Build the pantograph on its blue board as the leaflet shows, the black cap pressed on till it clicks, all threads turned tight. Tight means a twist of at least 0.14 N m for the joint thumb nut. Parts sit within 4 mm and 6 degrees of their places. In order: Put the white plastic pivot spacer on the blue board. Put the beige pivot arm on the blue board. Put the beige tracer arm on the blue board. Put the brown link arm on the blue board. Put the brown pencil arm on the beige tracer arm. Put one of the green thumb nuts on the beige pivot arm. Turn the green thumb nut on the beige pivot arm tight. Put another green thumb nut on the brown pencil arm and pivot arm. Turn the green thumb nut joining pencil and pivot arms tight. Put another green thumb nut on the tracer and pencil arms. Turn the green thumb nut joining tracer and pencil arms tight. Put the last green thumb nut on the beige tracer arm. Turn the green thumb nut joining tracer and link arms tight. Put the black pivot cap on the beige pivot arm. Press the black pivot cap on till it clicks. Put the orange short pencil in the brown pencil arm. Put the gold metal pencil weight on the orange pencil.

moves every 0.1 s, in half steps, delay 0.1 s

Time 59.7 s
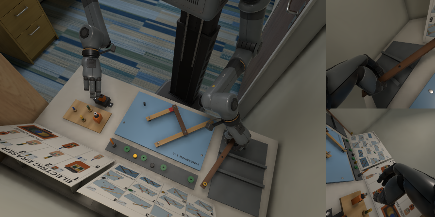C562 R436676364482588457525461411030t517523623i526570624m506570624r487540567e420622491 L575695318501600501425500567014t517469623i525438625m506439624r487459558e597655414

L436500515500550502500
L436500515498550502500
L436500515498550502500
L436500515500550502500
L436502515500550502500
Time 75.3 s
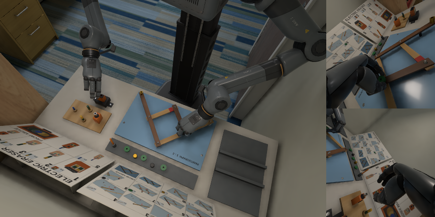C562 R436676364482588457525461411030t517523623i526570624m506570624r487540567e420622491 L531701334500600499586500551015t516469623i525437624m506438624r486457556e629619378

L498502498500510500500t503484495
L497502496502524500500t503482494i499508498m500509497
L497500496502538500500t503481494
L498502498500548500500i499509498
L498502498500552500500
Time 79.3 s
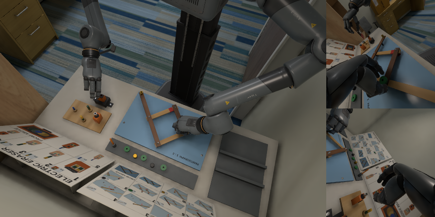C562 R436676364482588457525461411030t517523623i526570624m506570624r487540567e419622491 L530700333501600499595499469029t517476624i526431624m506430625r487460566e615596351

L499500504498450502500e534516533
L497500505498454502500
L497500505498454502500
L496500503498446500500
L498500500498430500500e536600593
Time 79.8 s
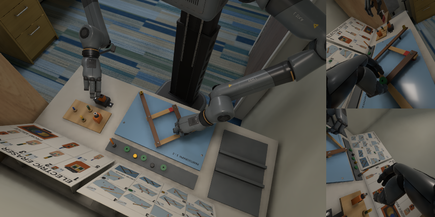C562 R436676364482588457525461411030t517523623i526570624m506570624r487540567e419622491 L530700334501600500599499517029t517476624i526431624m506431624r487460566e623601360

L500500498498416500500
L503500495498402498500
L503500495498392498500
L502500498496388499500e437622604
L502500498498386498500
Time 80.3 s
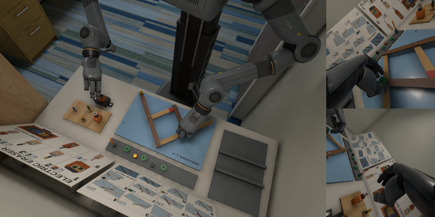C562 R436676364482588457525461411030t517523623i526570624m506570624r487540567e419622491 L531700334500600501556499583029t517476624i526431624m506431624r487460566e625631388

L500504498498386498500e393594561
L500506500497388496500
L498508500499388496500e371564528
L498508500500390498500e367548517
L496504503499424496500e408526508
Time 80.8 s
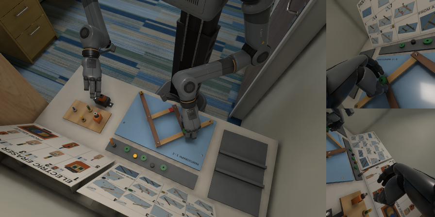C562 R436676364482588457525461411030t517523623i526570624m506570624r487540567e419622491 L531701333500600501456499590029t517476624i526431624m506431624r487460566e597654403

hold
L502500502500494498500
L502500502
Lt500498500i500501500m500501500
Lt500495500i500504500m500504500
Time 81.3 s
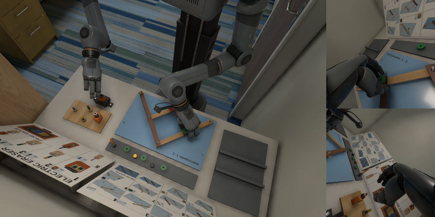C562 R436676364482588457525461411030t517523623i526570624m506570624r487540567e420622491 L531702334501600500428500570029t517476624i526431624m506431624r487460566e586658404

L500500500502502500500t500495500
L502500500502504500500t500495500i500504500m500504500
L504500499500504500500t500496500i500504500m500504500
L502500500498506500500t500494498i500502499m500502499
L500500500500508500500t501486495i500506498m500505498r500500497
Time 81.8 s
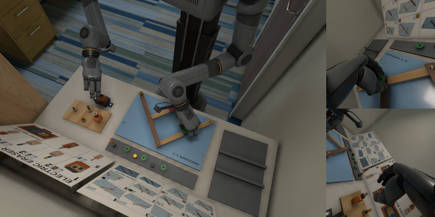C562 R436676364482588457525461411030t517523623i526570624m506570624r487540567e420622491 L531702334501600501430500571019t517471624i525435625m506436624r487460566e586658404

L500500500500518500500t502478492i499510497m500508496
L500500500500530500500r500500497
L500500500500550500500i499512496m500509496r500500497
L502500502500568500500
L502498502500578502500r500500497e592460480
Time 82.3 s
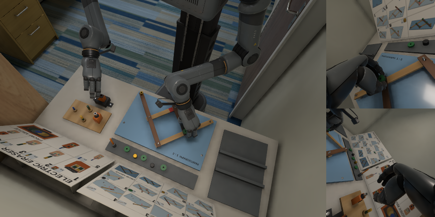C562 R436676364482588457525461411030t517523623i526570624m506570624r487540567e420622491 L531702334501600501449500586015t517468622i525435624m506437623r487459562e594655404

L500498500500580502500r500500497
L500500500500580502500
L500500500500580500500t501480493m500508497r500499498e578436460
L500498500500580500500
L498498500502580502500
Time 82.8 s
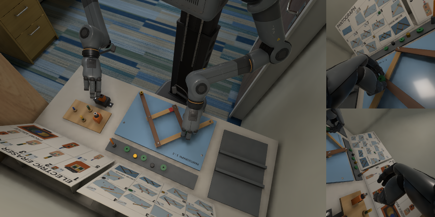C562 R436676364482588457525461411030t517523623i526570624m506570624r487540567e419622491 L531702334502600500520500598015t517468623i525436624m506437623r487459558e617642396

L498498500502580502500t502480493i499511497r500499499
L498498500500580502500e534406417
L498500500500582502500
L498500500502580502500
L498498498502572502500
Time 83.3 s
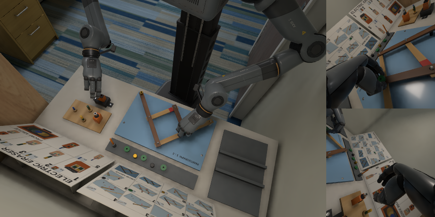C562 R436675364482588457525461411030t517523623i526570624m506570624r487540567e420622491 L531702334502600499582500557015t517469623i525436624m506438623r486458557e628620377

L500498498502564502500
L500498498502554500500e464430431
L498500500500492500500
hold
hold
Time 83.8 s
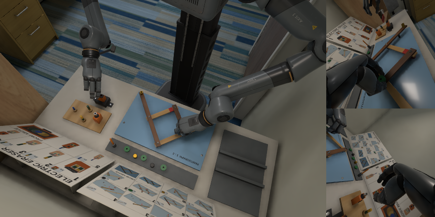C562 R435676364482588457525462411030t517523623i526570624m506570624r487540567e420622491 L530702334501600499598499518015t517470623i525437624m506439623r486458557e624604362

hold
hold
L498500498500502500500
L498500498502512500500
L497500496502522500500
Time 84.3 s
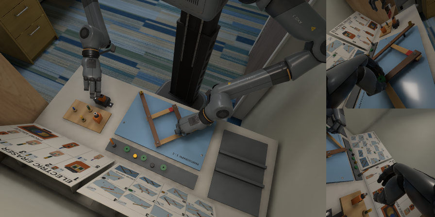C562 R436676364482588457525461411030t517523623i526570624m506570624r487540567e420622491 L531702334501600499597500524015t516469623i525437624m506438623r486458557e625606364

L497500496502532500500
L497500496502540500500
L499500496500544500500
L499500496500544500500
L498500498500542500500e479502483
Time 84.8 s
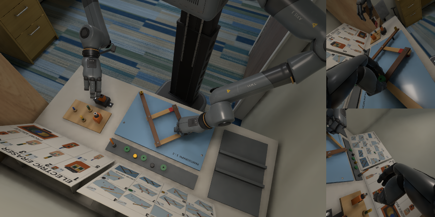C562 R436676364482588457525461411030t517523623i526570624m506570624r487540567e420622491 L530702334501600499600499493015t517469623i525437624m506439623r486458557e617594352

L496498501502546500500
L498498500502558500500
L496500501502570500500
L496500501502576500500
L498498500500576500500
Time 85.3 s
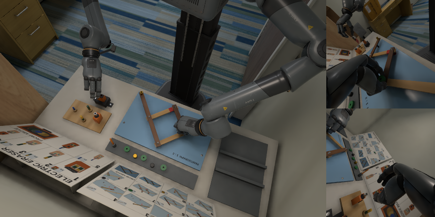C562 R436676364482588457525461411030t517523623i526570624m506570624r487540567e419622491 L530702334500600499584499446015t518469623i525437624m506439623r486458557e611598349

L498498498500574500500
L498500500502574500500
L498500500502576500500
L498500500500576500500
L498500500500576500500e446512483
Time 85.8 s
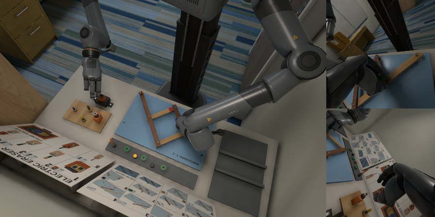C562 R436676364482588457525461411030t517523623i526570624m506570624r487540567e419622491 L530702334500600500530500405015t518469623i525436624m506438623r486458557e599606344

L498500500500568500500
L498498500500542498500
hold
hold
Lt501481494m500506498
